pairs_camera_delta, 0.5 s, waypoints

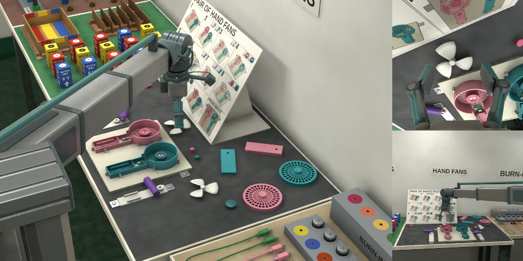R -51 -39 1857, 1 82 57, 9 57 -82, 74. Camera 1084, -1 -82 -58

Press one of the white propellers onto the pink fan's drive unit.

position x=+4 y=+9 z=+8 rotation rx=+0.0 ry=+0.9 rz=+0.4
